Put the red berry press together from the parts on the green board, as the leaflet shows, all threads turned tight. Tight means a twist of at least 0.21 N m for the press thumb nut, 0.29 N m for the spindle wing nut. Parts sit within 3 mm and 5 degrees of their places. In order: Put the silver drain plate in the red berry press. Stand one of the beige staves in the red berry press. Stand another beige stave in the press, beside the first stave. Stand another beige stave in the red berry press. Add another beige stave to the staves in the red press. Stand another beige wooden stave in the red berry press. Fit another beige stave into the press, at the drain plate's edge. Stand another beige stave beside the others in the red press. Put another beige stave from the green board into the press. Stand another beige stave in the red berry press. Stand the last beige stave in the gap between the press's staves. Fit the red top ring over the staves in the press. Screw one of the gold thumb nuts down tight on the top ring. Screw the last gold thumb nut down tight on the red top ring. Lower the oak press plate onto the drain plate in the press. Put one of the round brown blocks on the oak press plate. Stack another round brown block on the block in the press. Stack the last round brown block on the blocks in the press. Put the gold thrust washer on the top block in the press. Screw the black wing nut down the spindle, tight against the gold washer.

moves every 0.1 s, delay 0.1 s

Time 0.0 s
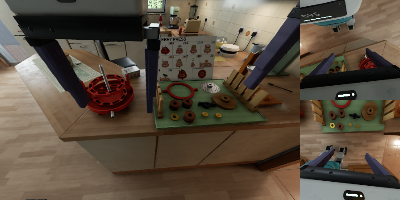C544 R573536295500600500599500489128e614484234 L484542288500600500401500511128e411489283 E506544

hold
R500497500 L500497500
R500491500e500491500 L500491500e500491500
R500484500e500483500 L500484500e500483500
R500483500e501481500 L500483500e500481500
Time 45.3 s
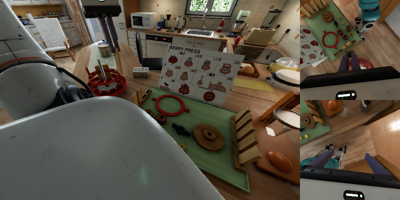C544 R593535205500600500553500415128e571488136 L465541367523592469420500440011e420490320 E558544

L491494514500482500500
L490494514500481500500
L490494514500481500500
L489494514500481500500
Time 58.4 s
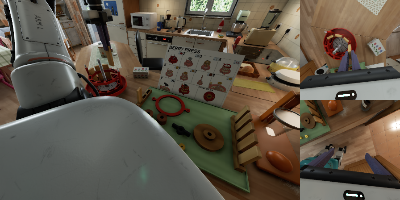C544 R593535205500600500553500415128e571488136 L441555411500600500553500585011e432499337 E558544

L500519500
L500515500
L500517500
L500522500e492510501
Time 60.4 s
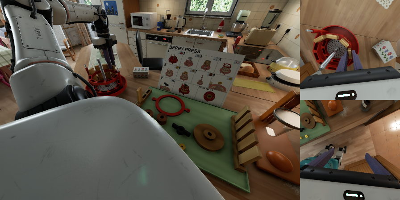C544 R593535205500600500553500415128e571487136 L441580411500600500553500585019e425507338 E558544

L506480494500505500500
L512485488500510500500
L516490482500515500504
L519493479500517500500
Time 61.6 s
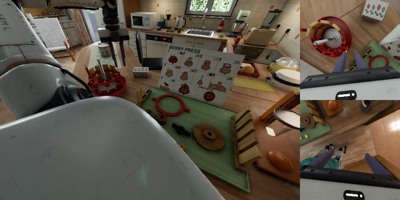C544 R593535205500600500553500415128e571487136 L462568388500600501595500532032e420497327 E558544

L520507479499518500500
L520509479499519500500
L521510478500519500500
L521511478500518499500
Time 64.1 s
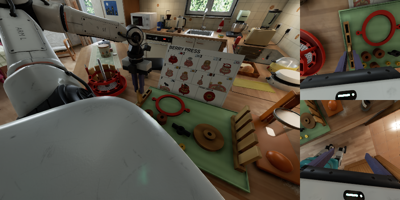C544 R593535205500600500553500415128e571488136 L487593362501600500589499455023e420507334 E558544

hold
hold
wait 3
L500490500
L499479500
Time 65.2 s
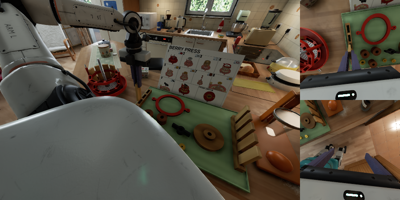C544 R593535205500600500553500415128e571488136 L485581362501600500590499456011e418503330 E558544

L461468512500488501500
L457472514500486501500
L456475515499485500500
L454477516500485501500
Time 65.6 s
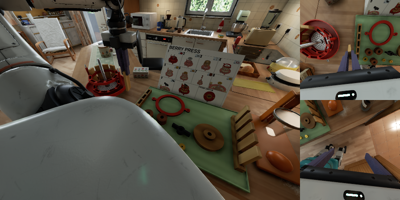C544 R593535205500600500553500415128e571488136 L470566368501600500596499473011e412498319 E558544

L453480516500485501500
L452483516500484501500
L451487516500484501500
L450489517500484501500
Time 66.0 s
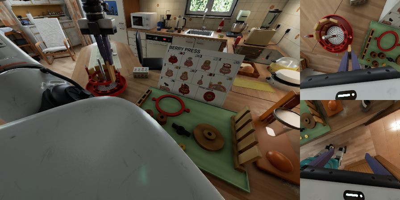C544 R593535205500600500553500415128e571488136 L449557375501600499600499497011e409496312 E558544

L450490517500484501500
L450491517501484501500
L452492516501484502500
L457492515500486502500
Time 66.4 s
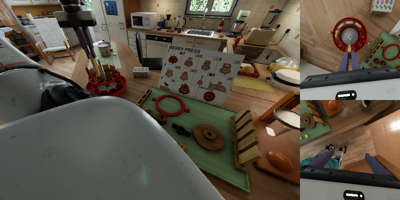C544 R593535205500600500553500415128e571488136 L428553382502600500598498521011e408496310 E558544

L468494511500490501500
L479497508500493501500
L490498504
hold
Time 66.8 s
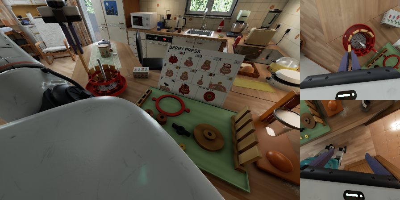C544 R593535205500600500553500415128e571488136 L413550387501600500593499537011e409497313 E558544

hold
L500500500
L500502500
L500509500
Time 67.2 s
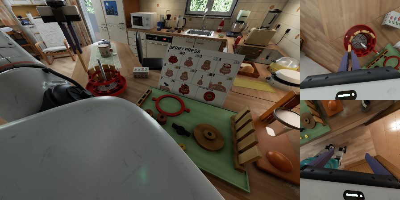C544 R593535205500600500553500415128e571488136 L412550387500600500593500537011e410497314 E558544

L500516500
L500521500
L500523500501499500500
L500519500
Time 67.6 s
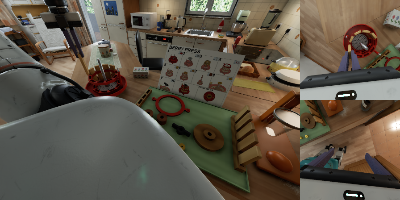C544 R593535205500600500553500415128e571488136 L412556387500600499593500537011e408499313 E558544

L500515500
L500517500e494509500
L500523500
L500529500
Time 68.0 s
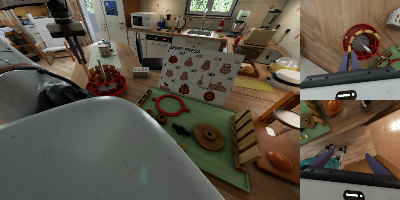C544 R593535205500600500553500415128e571488136 L412564387500600500592500538011e405502312 E558544

L500532500
L500527500
L500521500
L500516500
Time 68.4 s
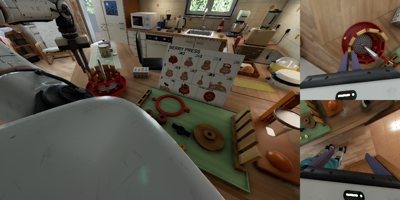C544 R593535205500600500553500415128e571488136 L412577387500600500592500538011e403505312 E558544

L500512500500500500510
L500507500500500500508
hold
hold
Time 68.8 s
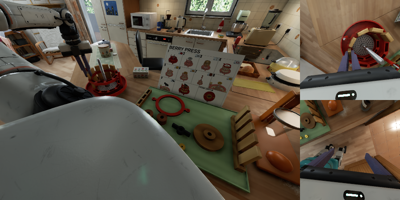C544 R593535205500600500553500415128e571488136 L412582387500600500592500538011e403507313 E558544

hold
hold
hold
hold
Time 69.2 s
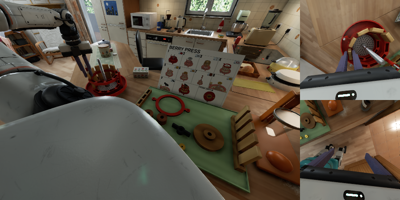C544 R593535205500600500553500415128e571488136 L412583387500600500592500538019e403507313 E558544

L500490500
L501481500
L505479497500501500500
L512483494500502500500
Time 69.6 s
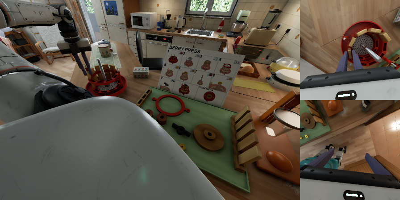C544 R593535205500600500553500415128e571488136 L412579387500600500592500538019e403506312 E558544

L525492489501503500500
L537502484502505501500
L544509480502506501500e498496490
L548513480502506501503e498498494
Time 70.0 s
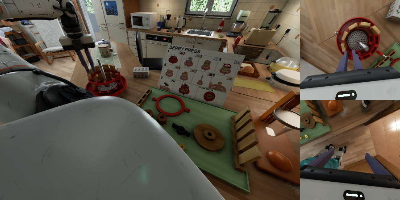C544 R593535205500600500553500415128e571487136 L423575382499600502594500533019e403502309 E558544

L549514480503506500500
L549514480503506500504
L549513480502506500500
L550513481502507500500
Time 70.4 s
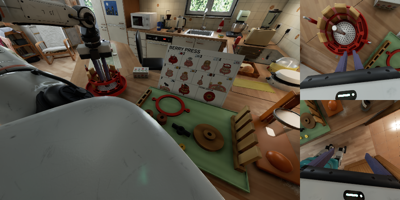C544 R593536205500600500553500415128e571488136 L444581373498600507597500525023e404500307 E558544

L551512482502507499500
L551511482502506499504
L550511482503506500500e513506526
L551510482503507500500
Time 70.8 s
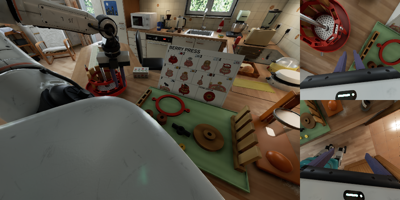C544 R593536205500600500553500415128e571488136 L466586365498599511599500515027e409499315 E558544

L552509482502507499500
L551508483502506499504
L544506486502505499500
L538503488502505500500e522530535
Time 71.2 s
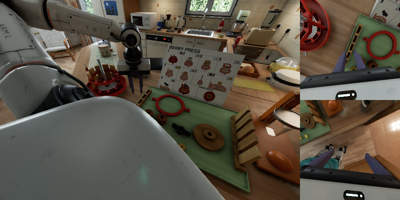C544 R593535205500600500553500415128e571487136 L488590357499599515600500505031e418505330 E558544

L534501490502505500500e522538534
L521501494501503499500e513541524
Le502540513
Le500537508
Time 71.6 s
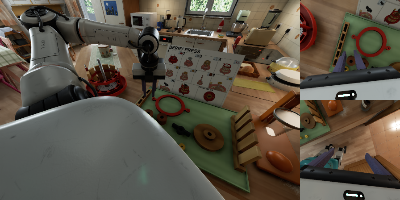C544 R593535205500600500553500415128e570487136 L501591353499598517600501499031e426520344 E558544

Le502531506
Le501522504
hold
Le502509503
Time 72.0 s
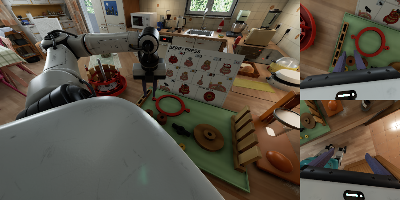C544 R593535205500600500553500415128e571488136 L502591353501598517600500499031e427533346 E558544

hold
Le501505502
hold
hold
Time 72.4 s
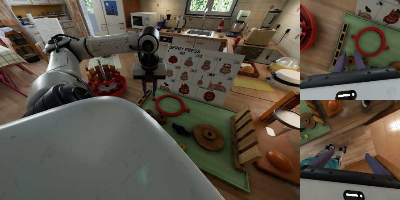C544 R593535205500600500553500415128e571488136 L502591353500598518600500499031e427535347 E558544

Le501503501
hold
hold
hold
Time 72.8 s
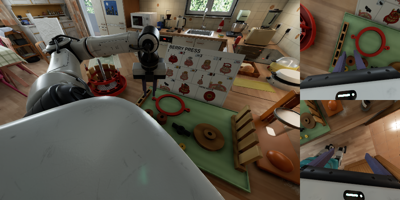C544 R593535205500600500553500415128e571487136 L501590353500598518600500499031e427536347 E558544

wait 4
Le500499500
Le500499500
Le500499500
Le500500501
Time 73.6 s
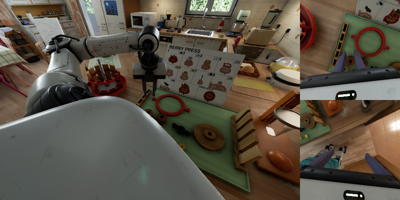C544 R593535205500600500553500415128e571487136 L502590353500598518600500499031e427536347 E558544

Le500500501
Le501500501
L504500499
L523500494501503500500e529528515
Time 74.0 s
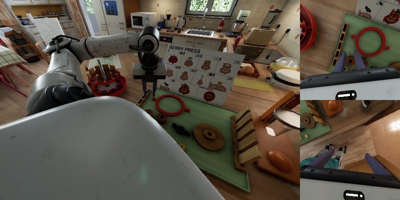C544 R593535205500600500553500415128e571487136 L502591353500598518600500499031e427536347 E558544

L543499488502505500500e554531522
L554497485504506500500e561510522
L555497485504507500500e550445513
L557495485504507500500e552433508
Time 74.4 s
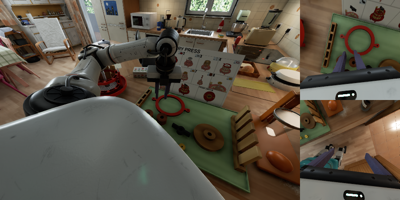C544 R593535205500600500553500415128e570487136 L518590347502598520600500492031e445545354 E558544

L566494485505508499500
L572494487506508500500
L569493488506507500500
L559495487503507499500
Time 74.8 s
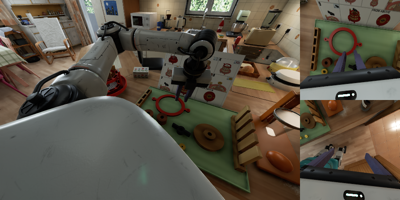C544 R593535205500600500553500415128e570487136 L543588341504597525598501481031e468528356 E558544

L553496488502507498500
L554496488502507497500
L556497488503507498500e545495482
L556497488503507498500e544496479
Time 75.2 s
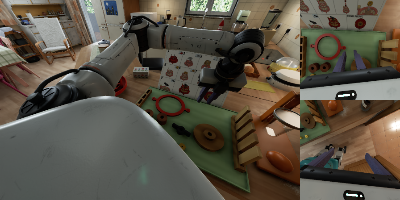C544 R593535205500600500553500415128e571487136 L567586336508595529596501472031e492524351 E558544

L555496489502507498500e543498476
L554496489502507498500
L555496490502507498500
L553497491502507498500
